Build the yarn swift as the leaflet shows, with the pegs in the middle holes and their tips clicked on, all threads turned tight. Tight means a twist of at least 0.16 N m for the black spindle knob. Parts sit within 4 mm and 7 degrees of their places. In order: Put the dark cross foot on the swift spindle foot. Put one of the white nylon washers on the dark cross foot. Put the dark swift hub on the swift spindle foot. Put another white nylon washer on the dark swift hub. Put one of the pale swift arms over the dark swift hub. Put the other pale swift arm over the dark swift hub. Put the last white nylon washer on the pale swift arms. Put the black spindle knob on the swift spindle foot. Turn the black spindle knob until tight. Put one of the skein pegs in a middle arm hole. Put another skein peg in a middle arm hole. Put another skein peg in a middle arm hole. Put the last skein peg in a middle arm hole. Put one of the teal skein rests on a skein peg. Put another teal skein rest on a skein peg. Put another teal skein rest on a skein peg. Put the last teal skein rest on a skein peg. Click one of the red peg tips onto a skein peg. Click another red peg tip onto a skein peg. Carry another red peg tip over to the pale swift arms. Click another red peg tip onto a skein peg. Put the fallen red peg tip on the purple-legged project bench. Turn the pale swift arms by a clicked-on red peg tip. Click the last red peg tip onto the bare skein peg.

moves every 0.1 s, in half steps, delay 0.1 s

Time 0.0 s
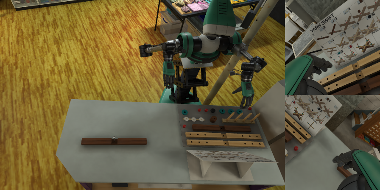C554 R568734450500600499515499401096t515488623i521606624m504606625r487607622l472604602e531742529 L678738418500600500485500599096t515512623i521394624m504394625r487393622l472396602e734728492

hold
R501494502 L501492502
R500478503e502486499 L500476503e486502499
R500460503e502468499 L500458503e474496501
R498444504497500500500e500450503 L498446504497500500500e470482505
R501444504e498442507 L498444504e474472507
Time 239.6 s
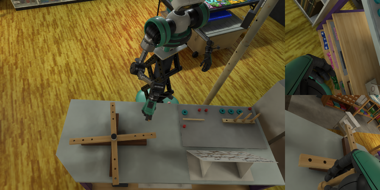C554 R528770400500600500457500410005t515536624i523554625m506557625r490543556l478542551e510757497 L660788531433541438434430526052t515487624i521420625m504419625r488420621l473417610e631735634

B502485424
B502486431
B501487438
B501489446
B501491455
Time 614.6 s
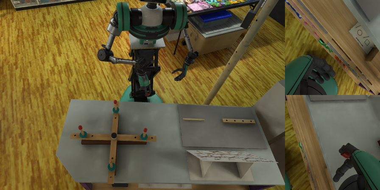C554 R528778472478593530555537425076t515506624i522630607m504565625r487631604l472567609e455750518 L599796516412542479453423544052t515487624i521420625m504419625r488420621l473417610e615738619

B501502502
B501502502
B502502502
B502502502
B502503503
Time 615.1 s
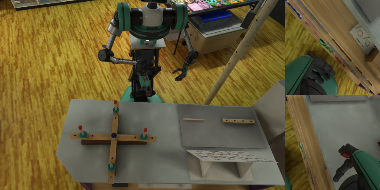C554 R529778472478593530556537426076t515506624i522630608m504565625r487631604l472567609e456750517 L600796516412542479453423543052t515487624i521420625m504419625r488420621l473417610e615738619

Ri499500499 B502503504
B502503504
B502504504
B503504504
B503504504
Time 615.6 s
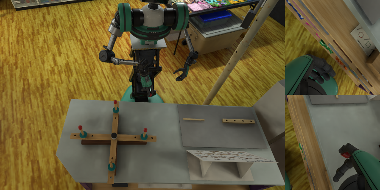C554 R532778471478593530557537426076t515506624i522630607m504565625r487631604l472567609e459750515 L602796515412542478453423543052t515487624i521420625m504419625r488420621l473417610e616738619

B503504504
B503505505
B503505505
B503504505
B503504505
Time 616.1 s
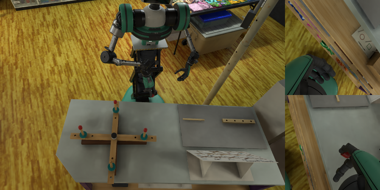C554 R536778470477593529558537427076t515506624i522630607m504565625r487631604l472567609e462750513 L605796515412542476452423542052t515487624i521420625m504419625r488420621l473417610e618738619

B504505505
B504505505
B503505505
B503505505
B503505505
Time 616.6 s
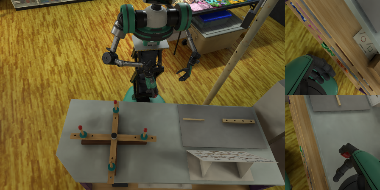C554 R541779468477593529559537429076t515506624i522630607m504565625r487631604l472567609e466750510 L609796515413542474451423541052t515487624i521420625m504419625r488420621l473417610e620738619

B503504505
B503504505
B503504504
B503504504
B502504504
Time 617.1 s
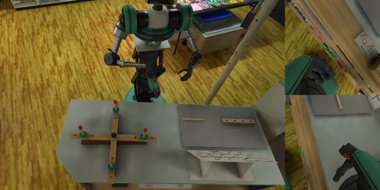C554 R544778467476593528560537429076t515506624i522630607m504565625r487631604l472567609e469750507 L612796515413542473450423540052t515487624i521420625m504419625r488420621l473417610e621738620

B502504504
B502503503
B502503503
B502503503
B502502503
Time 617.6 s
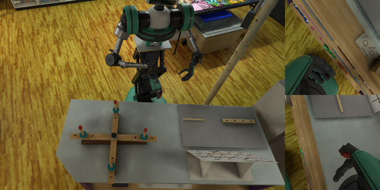C554 R548778466476593528561537430076t515506624i522630607m504565625r487631604l472567609e472750506 L615796516414542472450423540052t515487624i521420625m504419625r488420621l473417610e622738620

B502502502
hold
B501501501
hold
B500501501
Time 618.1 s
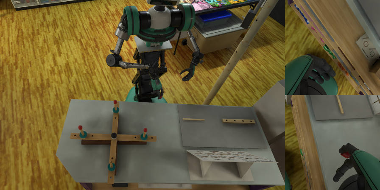C554 R549778466476593528562537431076t515506624i522630607m504565625r487631604l472567609e473750505 L616796515414542471450423539052t515487624i521420625m504419625r488420621l473417610e623738620

hold
hold
B501501501
B502502502
B502502503
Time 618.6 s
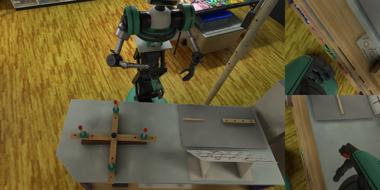C554 R549778466476593528562537431076t515506624i522630607m504565625r487631604l472567609e473750505 L616796516414542471450423539052t515487624i521420625m504419625r488420621l473417610e623738620

B502502503
B502503503
B502504503
B502504504
B503504505
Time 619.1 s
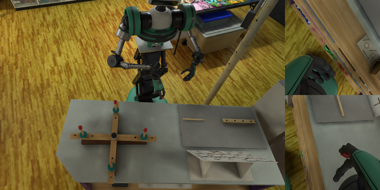C554 R552778465475593528563537431076t515506624i522630607m504565625r487631604l472567609e476750503 L618796516414542470449423539052t515487624i521420625m504419625r488420621l473417610e624738620

B503504505
B503504505
B503505505
B504505505
B503505504
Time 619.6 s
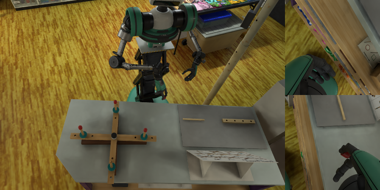C554 R556778464475593527564537432076t515506624i522630607m504565625r487631604l472567609e479750501 L621796516415542469449423538052t515487624i521420625m504419625r488420621l473417610e625738620

B503504504
Ri499500500 B503504504
B503504504
B502503504
B502503504
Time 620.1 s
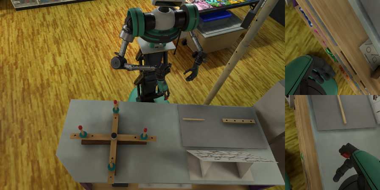C554 R560778463475593527565537433076t515506624i522630607m504565625r487631604l472567609e482750499 L625796516415542468448423537052t515487624i521420625m504419625r488420621l473417610e627738620

hold
B501502502
hold
Ri500499500 B501501501
Ri500499500
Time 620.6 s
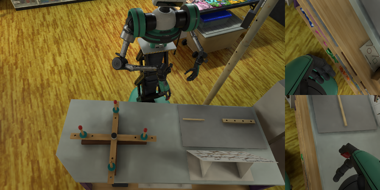C554 R562778463474593527565537434076t515506624i522630607m504565625r487631604l472567609e484750498 L626796516415542467448423537052t515487624i521420625m504419625r488420621l473417610e628738621

hold
Ri499501500
hold
hold
hold
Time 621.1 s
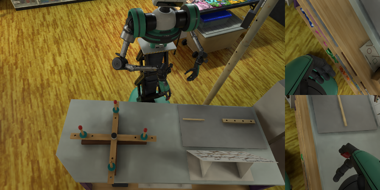C554 R562778463474593527565537434076t515506624i522630607m504565625r487631604l472567609e484750498 L626796516415542467448423537052t515487624i521420625m504419625r488420621l473417610e628738621

R496504480500492500500
R491508457501484502500
R487510434501476502500
R484512424501472502500
R483514417500470503500
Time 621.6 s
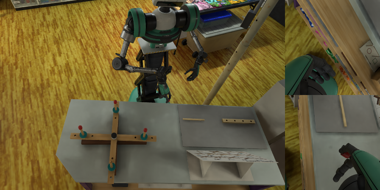C554 R560780454470592524573538443076t515506624i522630607m504565625r487631604l472567609e485746493 L626796516415542467448423537052t515487624i521420625m504419625r488420621l473417610e628738621

R483516417500470503500
R484514418501468502500r500500499
R482514420501468502500
R482516420500470503500
R482520420498470501500i500499500r501500500
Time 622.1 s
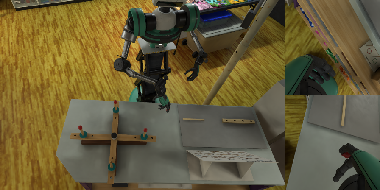C554 R556784432462591516584541466076t515506624i522630607m504565625r487631604l472567609e491740483 L626796516415542467448423537052t515487624i521420625m504419625r488420621l473417610e628738621

R485534428498472501500
R487550442498478501500
R491562465498486501500i499501500
R497560484
R500548497
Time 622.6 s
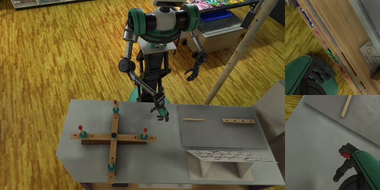C554 R553795417458591509589542482076t515507624i522630607m504565625r487631604l472567609e499737479 L626796516415542467448423537052t515487624i521420625m504419625r488420621l473417610e628738621

R500532500
R498516501i500499500
hold
hold
Ri499501500
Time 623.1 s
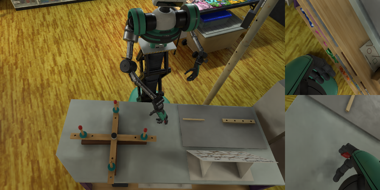C554 R553801417459591508589542482076t515506624i522629607m504565625r487631604l472567609e500738480 L626796516415542467448423537052t515487624i521420625m504419625r488420621l473417610e628738621

R500500500
R500504500
R501506502
R501508502
R500510500r500500501
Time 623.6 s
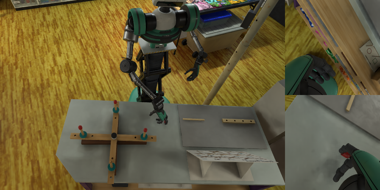C554 R553802417459591508589542482076t515506624i522630607m504565625r487631604l472567609e500738480 L626796516415542467448423537052t515487624i521420625m504419625r488420621l473417610e628738621

R500508500
R500506500i500499500
R500506500i499500500
R500506500r501500500
R500504500
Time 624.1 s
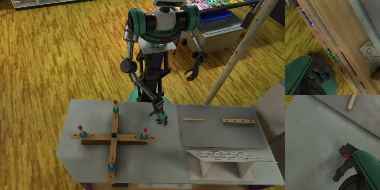C554 R553804417459591508589542482076t515506624i522630607m504565625r487631605l472567609e501738480 L626796516415542467448423537052t515487624i521420625m504419625r488420621l473417610e628738621

R500504500
Ri500499500
hold
hold
Ri499501499
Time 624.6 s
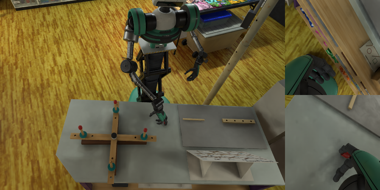C554 R553805417459591508589542482076t515506624i522629607m504565625r487631605l472567609e501739480 L626796516415542467448423537052t515487624i521420625m504419625r488420621l473417610e628738621

hold
R500500500i499501500
hold
R500502500i499499501
hold
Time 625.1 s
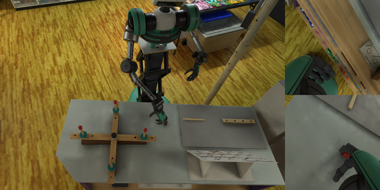C554 R553805417459591508589542482076t515507624i522631607m504565625r487631605l472567609e501739480 L626796516415542467448423537052t515487624i521420625m504419625r488420621l473417610e628738621

hold
hold
Ri501501498r499505497
Ri503504497r497504497
Ri504504497r496504497
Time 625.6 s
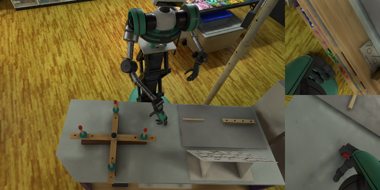C554 R553805417459591508589542482076t515506624i522630607m504565625r487632604l472567609e501739480 L626796516415542467448423537052t515487624i521420625m504419625r488420621l473417610e628738621

Ri503504496r497503498
Ri502504496r499499502
Ri501503497r500499502
Ri500500501
Rr500499502
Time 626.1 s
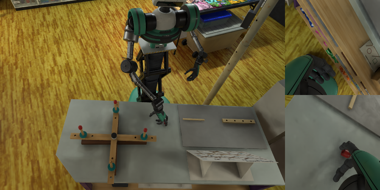C554 R553805417459591508589542482079t515507624i526636601m504565625r483635603l472567609e501739480 L626796516415542467448423537052t515487624i521420625m504419625r488420621l473417610e628738621

Ri500499502r500499502
hold
Ri500501499r500500501
Ri500501499r500501500
R500496500r500502499
R500484500
R500468500502500499500r500502498
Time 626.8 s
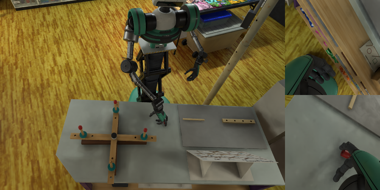C554 R553805417459591508589542482079t515507624i526636602m504565625r483635605l472567609e501739480 L626796516415542467448423537052t515487624i521420625m504419625r488420621l473417610e628738621

R504454499500500494500
R511450498498500489500
R521462500496500480500
R527476500493500471500
R531482499494500468500
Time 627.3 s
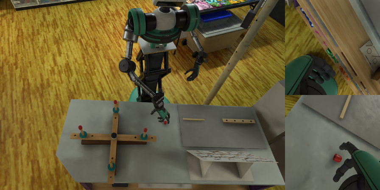C554 R557795417469595506593532481079t515507624i526636602m504565625r483637603l472567609e496739481 L626796516415542467448423537052t515487624i521420625m504419625r488420621l473417610e628738621

R531482499495500467500
R531482499494500468500
R527486500493500471500
R521490500496500477500
R514494498497500484500
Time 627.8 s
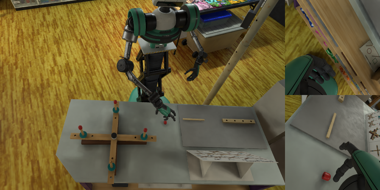C554 R565791417495600501598505481079t515507624i526636602m504565625r483637603l472567609e494743485 L626796516415542467448423537052t515487624i521420625m504419625r488420621l473417610e628738621

R507496499
R503498500
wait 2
Ri499499501
Rt500496501i496493508m501493496r500491507l501499500
Rt500489501i492482516m502480476r502451516l504487495
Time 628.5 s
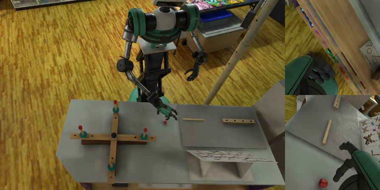C554 R567790417500600500598500481079t515506624i525636603m504565625r483637603l472567609e494743486 L626796516415542467448423537052t515487624i521420625m504419625r488420621l473417610e628738621

Rt500484499i491478516m502478459r505412492l507473479
Rt501486498i494476514m502487461r506417462l506473460
Ri497484508m501499475r507451453l503485459
Rm500501488r503487471l500497475
Rr500498490
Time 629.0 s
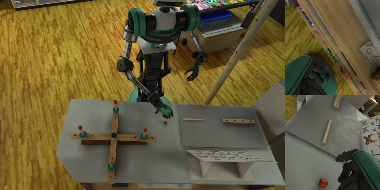C554 R567790417500600500598500481072t515489623i516609622m506543580r490542580l480537571e494743486 L626796516415542467448423537052t515487624i521420625m504419625r488420621l473417610e628738621

Rt500499500m500500497r500500498l500500498
R486498502502500499500t500510501i500496501r500500495l500501496
R460496506506502498500t500516501i500491501r500500495l500501497
R427496508510504496500t500513501i500488501
R403494511514506495500t500509500i500492499
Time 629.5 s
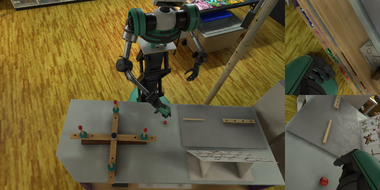C554 R562790417501600502598500480057t515498624i516595627m506544574r490540567l479539560e489743487 L626796516415542467448423537052t515487624i521420625m504419625r488420621l473417610e628738621

R389494513514506495500t500503499
R387492514516506494500t500502498i500495499
R389494513517504495500t500507500i500490500
R393492512516504497500t500511500i500487500
R410494510514504498500t500511500i500488500
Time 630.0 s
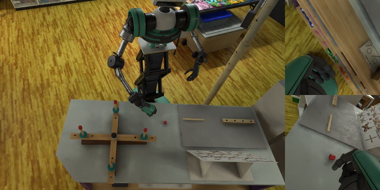C554 R537788420505599514597498475044t515506625i516586626m506544574r490540566l479539560e476742492 L626796516415542467448423537052t515487624i521420625m504419625r488420621l473417610e628738621

R436496509510504499500t500509500i500495500
R461498505507502499500t500508500i500495500
Rt500501500i500496500l500500499
Ri500498500l500500499
Rt500499500l501500500
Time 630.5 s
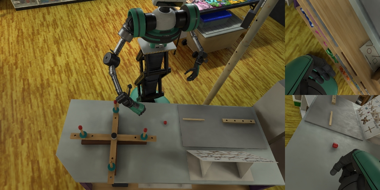C554 R522787422507597522596499473024t515519625i516573625m506544574r490540566l479539560e470739494 L626796516415542467448423537052t515487624i521420625m504419625r488420621l473417610e628738621

Rt500506499i500496499m500500499l501500500
Rt500501500i500499500m500499500l500500501 B502502505
Rt500505499i500495499m500500499r500500499l500500499 B508508518
Rt499500500i499502500m500500501r500501500l499500500 B516517536
Rt500501500r500500501l501500500 B524526552
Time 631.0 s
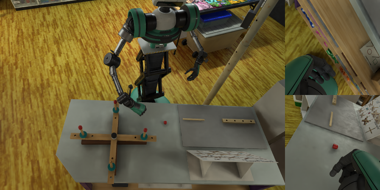C554 R528787420507597522597499476020t515521624i516570625m506543574r490540566l479539559e476739488 L629796517417542464446423535052t515487624i521420625m504419625r488420621l473417610e628738622

Rr500500501l500500501 B528531562
B529532564
B525529558
B520522545
B511513528
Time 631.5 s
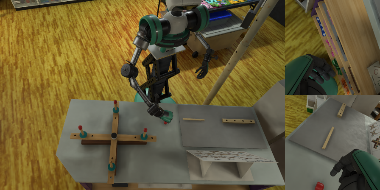C554 R573788409501597523600500495022t515521624i515572625m506544575r490540566l478539560e505739468 L654797523425542449441423524052t515487624i521420625m504419625r488420621l473417610e631738626

R490496504499500498500
hold
hold
hold
hold
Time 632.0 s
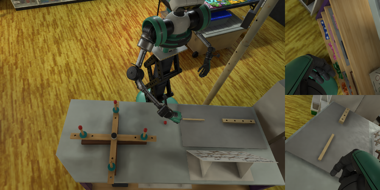C554 R582787409501597522600499500022t515521624i515572625m506544575r490540566l478539560e512739464 L657796527427542445440423521052t515487624i521420625m504419625r488420621l473417610e631738628

hold
hold
hold
hold
R479524503503500500500
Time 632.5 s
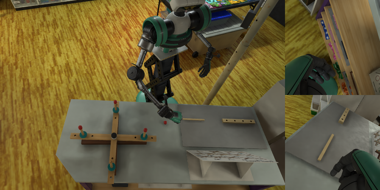C554 R583787408501597522600499500022t515521624i515572625m506544575r490540566l478539560e513739464 L658796527427542445440423521052t515487624i521420625m504419625r488420621l473417610e631738628

R460552506506502500500
R450584507508502501500
R457596506507502502500
R474584504
R490558501
